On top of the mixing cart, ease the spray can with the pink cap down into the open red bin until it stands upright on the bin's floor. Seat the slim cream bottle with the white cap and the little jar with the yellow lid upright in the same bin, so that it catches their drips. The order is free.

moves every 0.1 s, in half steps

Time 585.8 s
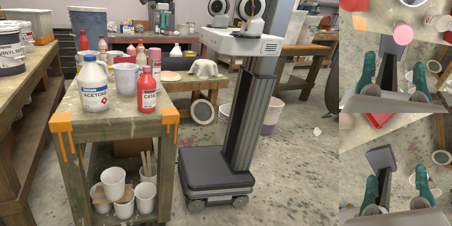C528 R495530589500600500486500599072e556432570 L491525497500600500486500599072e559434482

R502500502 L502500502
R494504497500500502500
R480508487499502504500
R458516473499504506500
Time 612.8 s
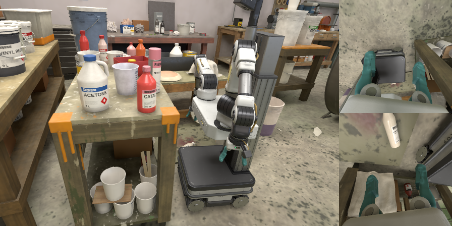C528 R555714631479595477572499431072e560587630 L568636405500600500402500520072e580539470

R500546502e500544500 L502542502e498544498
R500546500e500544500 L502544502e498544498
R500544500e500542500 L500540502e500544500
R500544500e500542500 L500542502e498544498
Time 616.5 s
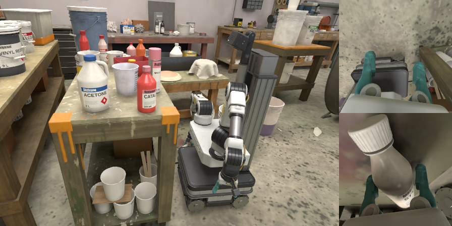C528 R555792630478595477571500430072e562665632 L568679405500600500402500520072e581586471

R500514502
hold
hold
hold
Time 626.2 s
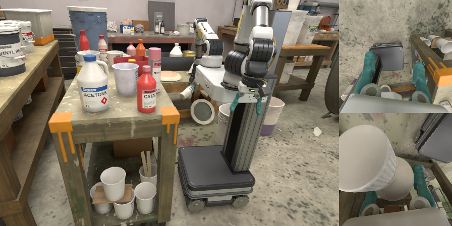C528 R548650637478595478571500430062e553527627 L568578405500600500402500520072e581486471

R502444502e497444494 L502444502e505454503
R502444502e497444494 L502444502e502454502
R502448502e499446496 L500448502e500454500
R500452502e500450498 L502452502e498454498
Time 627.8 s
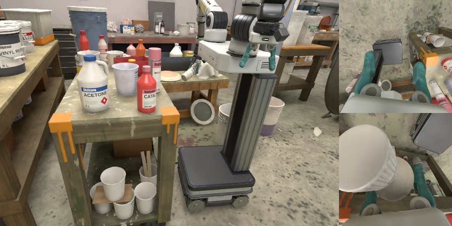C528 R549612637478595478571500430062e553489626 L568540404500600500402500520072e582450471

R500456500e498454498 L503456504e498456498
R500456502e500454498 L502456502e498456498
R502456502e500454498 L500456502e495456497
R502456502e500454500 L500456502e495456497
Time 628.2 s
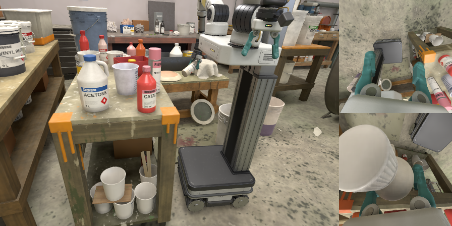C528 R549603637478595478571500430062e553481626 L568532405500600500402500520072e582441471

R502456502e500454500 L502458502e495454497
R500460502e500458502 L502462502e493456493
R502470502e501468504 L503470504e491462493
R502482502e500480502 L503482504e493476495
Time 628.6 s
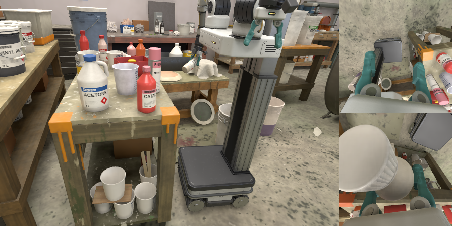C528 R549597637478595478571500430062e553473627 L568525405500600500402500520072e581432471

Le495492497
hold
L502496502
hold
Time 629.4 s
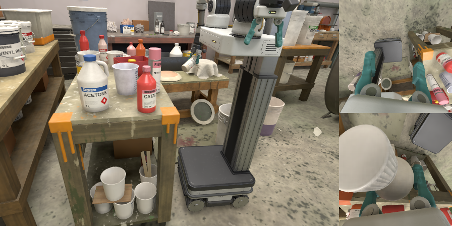C528 R546594637481596480576501435062e552470625 L568524405500600500402500520072e581431471

R458462506514466496500
R454458504516464496500
R452458505516464496500
R452456503516464496500
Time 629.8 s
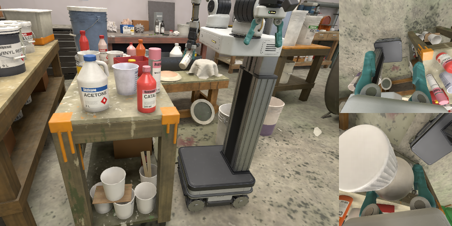C528 R537586638489599487590505456062e544463618 L568525405500600500402500520072e581431471

R450458501518462498500
R449460497518462500500
R449460495518464500500
R449458495518464500500
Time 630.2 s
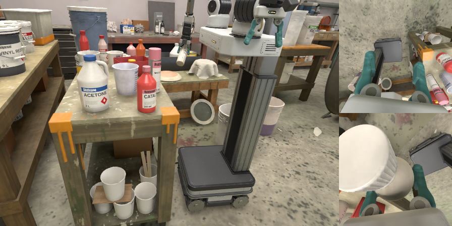C528 R526578637492600498598507482062e538455609 L568525405500600500402500520072e581431471

R449460493518464502500
R448462489516464502500
R446462487519464503500
R445462485519464503500
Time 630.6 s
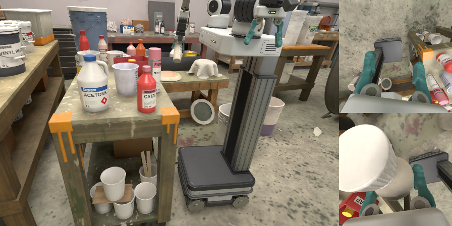C528 R515571635490599510599509508062e535450600 L568525405500600500402500520072e581431471

R445460483519464505500
R447462479517464506500
R446462477517464506500
R446464475517464508500
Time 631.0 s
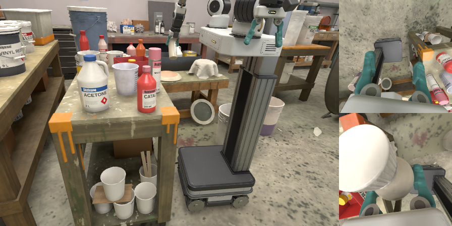C528 R504563630483597519593510534062e535445592 L568524405500600500402500520072e581431471

R444464473517464510500
R445464469517464510500
R447464467517464510500
R446464463516464510500
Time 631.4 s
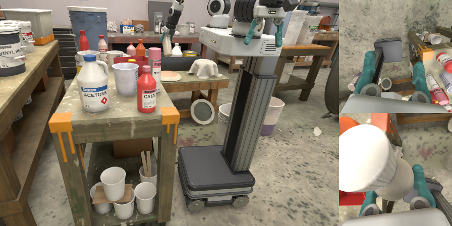C528 R492556623471592526581509558062e537441586 L568525405500600500402500520072e581431471

R446466461516464510500
R448468459516464512500
R449468454514464512500
R451468452514464512500
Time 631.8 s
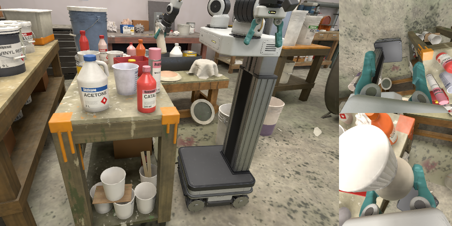C528 R481550614458587526563508577062e540439582 L568524405500600500402500520072e581431471

R451470450512464514500
R452472446512462514500
R454474446512462514500
R456478442510462515500
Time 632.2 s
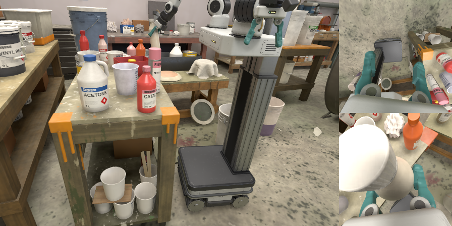C528 R471545603443579521541505591062e542438581 L568524405500600500402500520072e582431471

R457482439508462515500
R457486437508462513500
R459490437508462513500
R461496437506462513500
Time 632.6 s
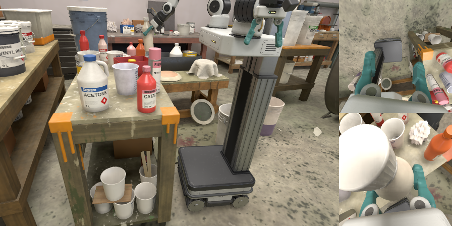C528 R462543590432573509515501599062e540439583 L568525405500600500402500520072e582431471

R464504440504464512500
R471510451501470510500
R479514467499478506500
R490510485499486504500
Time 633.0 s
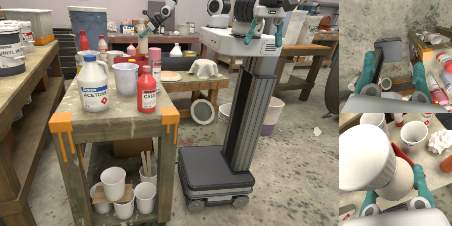C528 R456545581427569498497501600062e536442587 L568525405500600500402500520072e582431471

R498502498
R505498503
hold
hold
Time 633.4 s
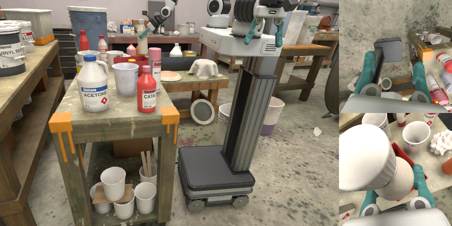C528 R456545580427568495494501600062e535443588 L568525404500600500402500520072e582431471

hold
hold
R505496505
R505496505
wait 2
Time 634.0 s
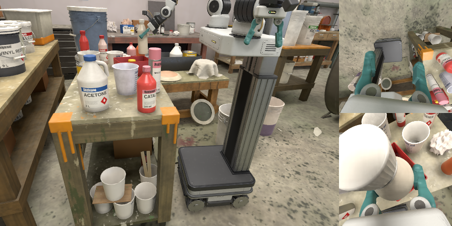C528 R456545580427568495494501600062e535443588 L568524405500600500402500520072e582431471

R502510502500500502500
R502524502501500504500
R504534501501500506500
R504538501501500506500
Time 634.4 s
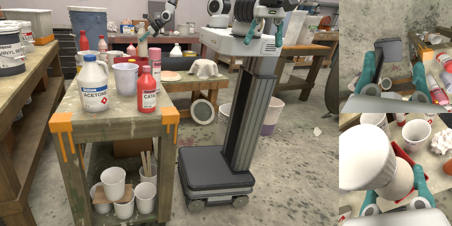C528 R456551580425566496494500600062e532446590 L568524405500600500402500520072e582431471

R504550501
R504562501
R504568501
R504568501
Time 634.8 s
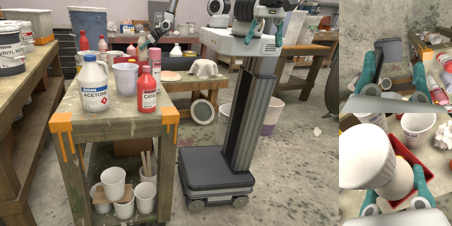C528 R456564580424565496494500600062e523455594 L568524405500600500402500520072e582431471

R503562504
R505554503
R504536501e482536513
R504524501
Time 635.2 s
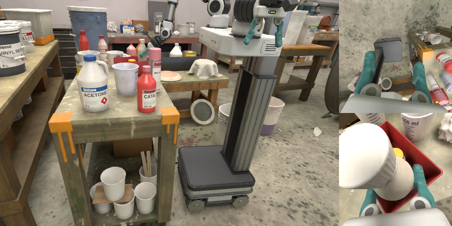C528 R456574580424565496494500600062e517465597 L568524405500600500402500520072e582431471

R504516501
R504514501
R502508502
hold
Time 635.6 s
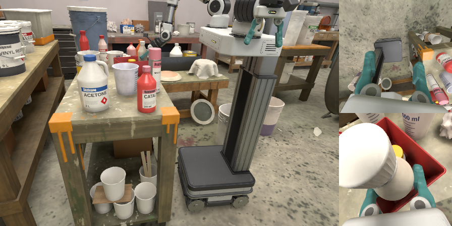C528 R456576580424565496494500600062e516468598 L568525404500600500402500520072e581431471

hold
R503502504500500500510
hold
hold
hold
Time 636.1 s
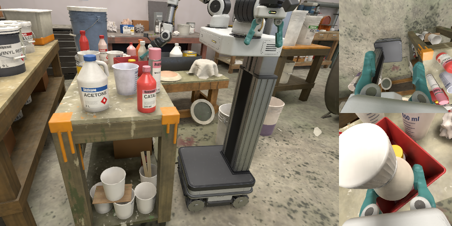C528 R456576580424565496494500600063e516468598 L568525404500600500402500520072e581431471

hold
hold
hold
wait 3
R500498500
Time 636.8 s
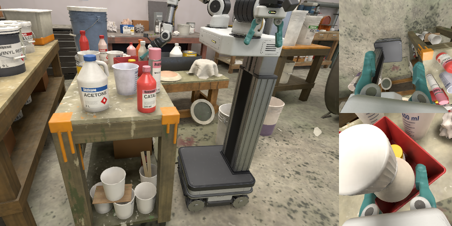C528 R456577580424565496494500600072e516468598 L568524405500600500402500520072e582431471

hold
hold
hold
R515490504500500498500
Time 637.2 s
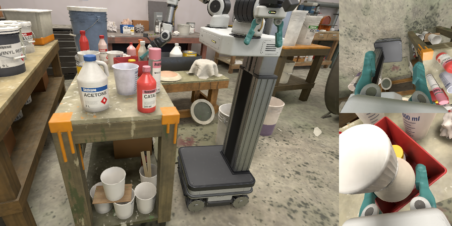C528 R456576580424565496494500600072e515468598 L568525405500600500402500520072e581431471

R527480504
R535470503501498496500
R537464503505496491500
R539444503511492488500
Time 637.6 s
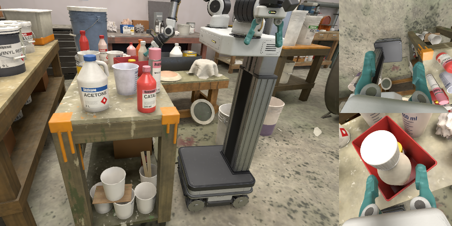C528 R463570580427568496492498600072e520461596 L568524405500600500402500520072e581431471

R535420501514490488500
R524398499517488490500
R511386494519490489500
R504384485513496488500
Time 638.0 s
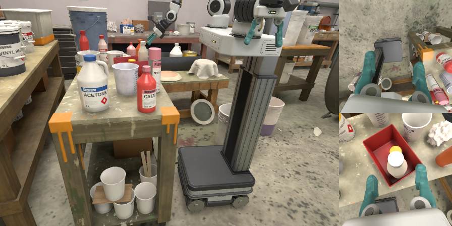C528 R467550579433574500485487598072e534443585 L568525405500600500402500520072e581431471

R503390475507502489500
R506420469501504490500
R505450465497504490500
R507470465495504491500
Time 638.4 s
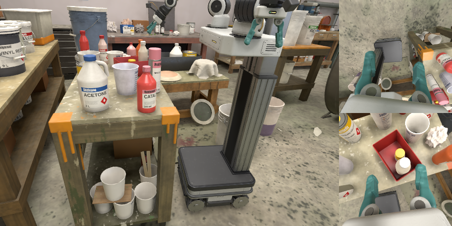C528 R468536572438579502487488598072e548434572 L568525404500600500402500520072e582431471

R507472465495502491500
R509476464495502491500
R510484466497502492500
R510492470497504492500
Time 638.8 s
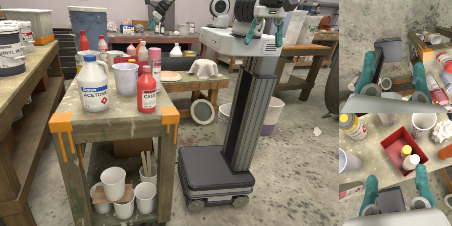C528 R469532565443582500488491599072e553432566 L568525404500600500402500520072e582431471

R510496472499504492500
R508498473499504492500
R506498473499502492500
R506496473499502492500e500502482
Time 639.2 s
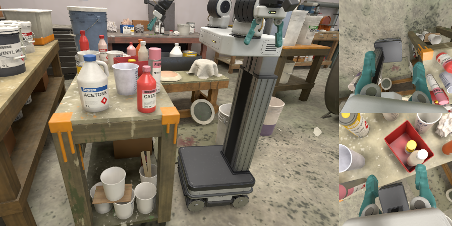C528 R471531559447585501490493599072e554432563 L568525404500600500402500520072e582431471

R510496466499504490500
R515496435498508488500
R522496408500512486500
R525496390503512490500
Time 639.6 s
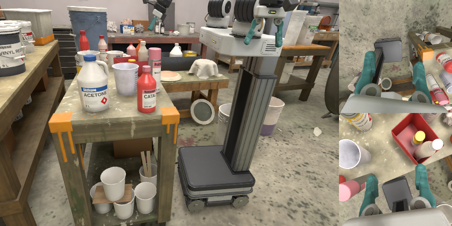C528 R473531547454589503494494600072e555432559 L568524405500600500402500520072e582431471

R526494383499512496500
R525494386495506505500
R524494384487502510500
R525496386485498510500
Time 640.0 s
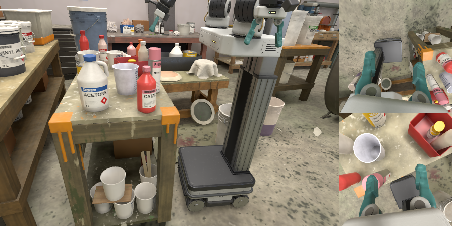C528 R477530524454588503499496600072e555433552 L568525404500600500402500520072e582431471

R523502386485496510500
R520524398491496505500
R519546419496496499500
R514554452499498494500
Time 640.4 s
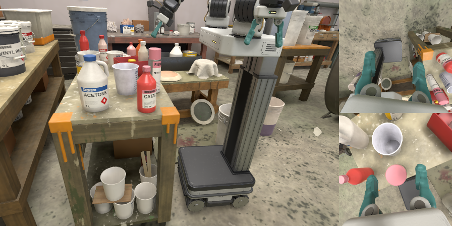C528 R482535501451587497497502600072e554437541 L568525404500600500402500520072e582431471

R506546483503498494500
R502526500
R503510504
hold
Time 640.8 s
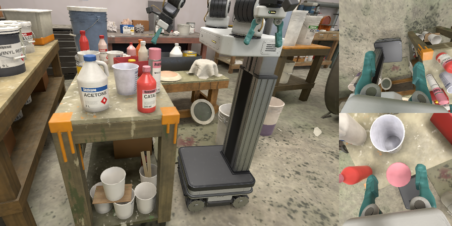C528 R482540500453588498496500600072e552440535 L568524405500600500402500520072e582431471

hold
hold
R503514504
R503528506
R503540506
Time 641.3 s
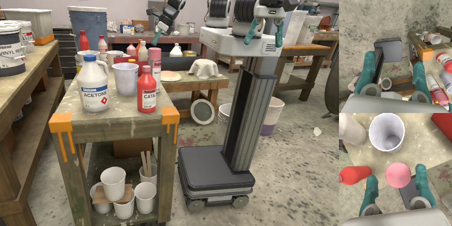C528 R482543500453588498497500600072e552441534 L568525404500600500402500520072e582431471

R505540503
R505534503
R505524503
R503514504
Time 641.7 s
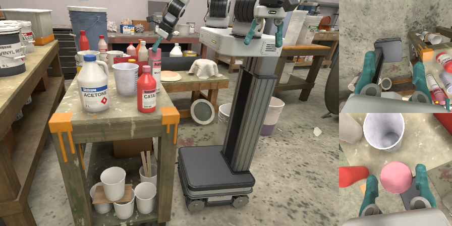C528 R482549500453588498496500600072e551444528 L568525404500600500402500520072e582431471

hold
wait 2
R502498502500500500460
R502498502500500500460
R502498502500500500460
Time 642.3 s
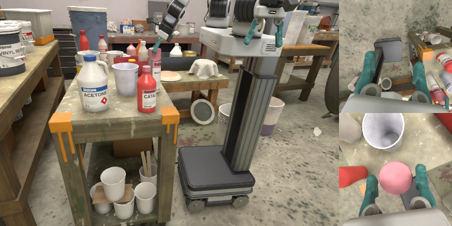C528 R482551500453588498496500600072e550445528 L568525404500600500402500520072e582431471

hold
R503498504500500500460
R503498504500500500490
R501490504500500500490
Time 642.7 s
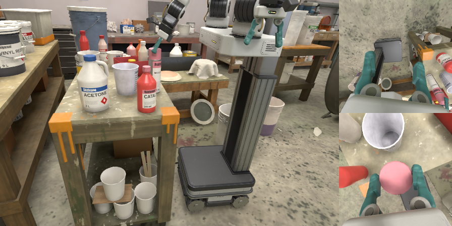C528 R482551500453588498496500600060e550444528 L568525404500600500402500520072e582431471

R500476502500500500490
R497452508
R489430520
R473422540
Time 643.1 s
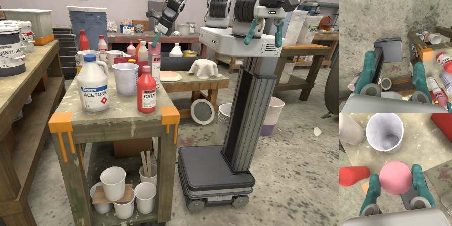C528 R481542502453588499496500600059e551440535 L568525404500600500402500520072e582431471

R456430559
R442444575
R435454584
R435462586
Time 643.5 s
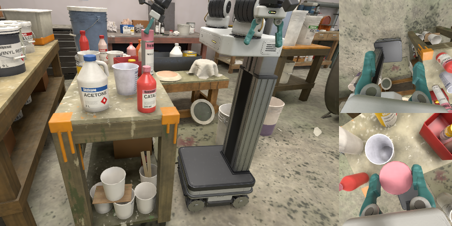C528 R472531513454589498496500600059e549436547 L568525405500600500402500520072e582431471

R433464586
R433466588
R433468586
R433468588500502502500
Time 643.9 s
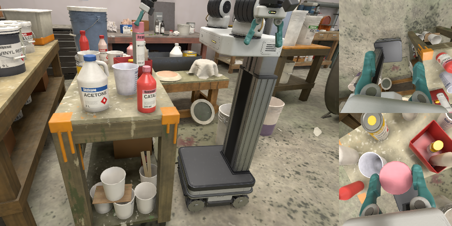C528 R457524532454589498496500600059e545436553 L568525404500600500402500520072e582431471

R433466588
R433468588
R433470588
R435484588
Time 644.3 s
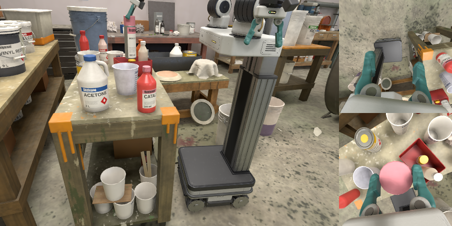C528 R444519547454589499497500600059e538438558 L568525404500600500402500520072e582431471

R439500583
R453518567
R473530538
R490528516
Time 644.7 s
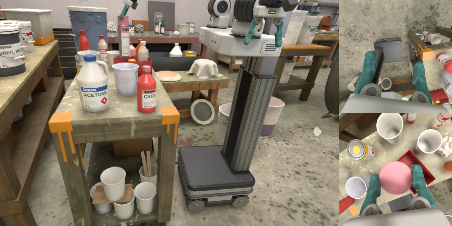C528 R432521562453588499497500600059e529442562 L568524405500600500402500520072e582431471

R501516504
hold
hold
hold
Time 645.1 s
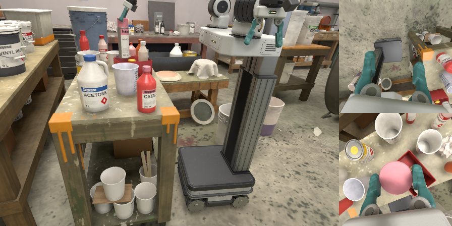C528 R432523562453588499497500600059e528443562 L568525404500600500402500520072e582431471

R505516503
R507534505
R509562505
R507580505500502498500
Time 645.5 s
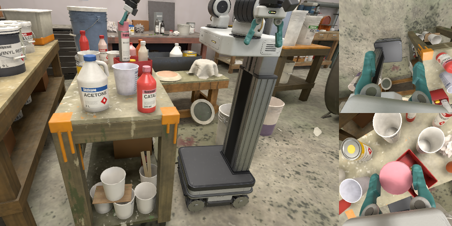C528 R433529563453588499497500600059e526445562 L568524404500600500402500520072e582431471

R506588503
R505580503
R505562503
R505542503
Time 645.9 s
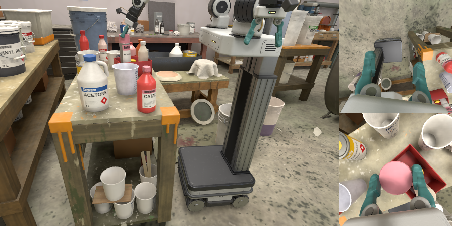C528 R433546563454589499498500600059e519451562 L568525404500600500402500520072e582431471

R504526501
R502518502
R502512502
R502504502498500500500
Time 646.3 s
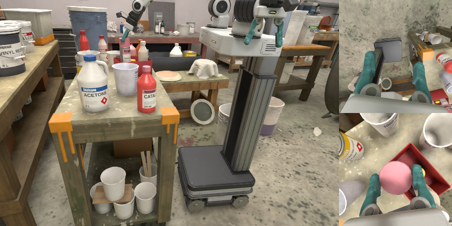C528 R433550563454589499498500600059e517453563 L568524404500600500402500520072e582431471

hold
hold
hold
R502504502498500498513
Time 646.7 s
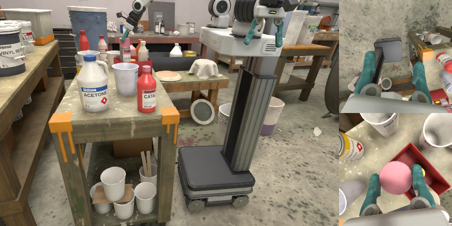C528 R433550563454589499498500600059e517453563 L568525405500600500402500520072e582431471

hold
hold
hold
hold
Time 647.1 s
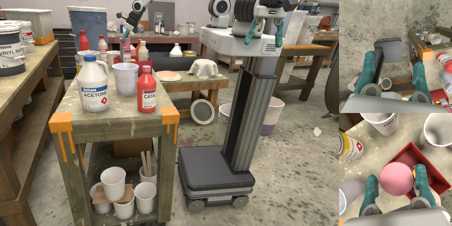C528 R433550563454589499498501600072e517453563 L568525404500600500402500520072e582431471

R503498504500500500500
R503490504
R502476502
R506458503
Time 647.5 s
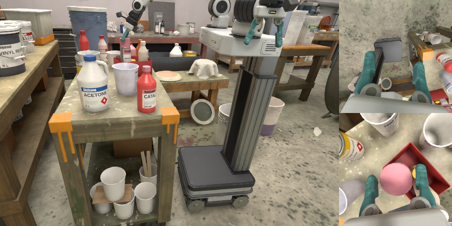C528 R433548563454589499498500600072e518452563 L568524404500600500402500520072e582431471

R517440504
R535432503
R553432503
R557444504
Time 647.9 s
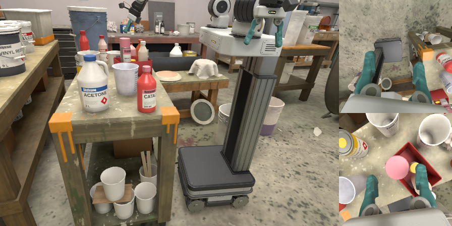C528 R439536563454589499498501600072e527444563 L568525405500600500402500520072e582431471

R547458504
R529476502
R514490502
hold
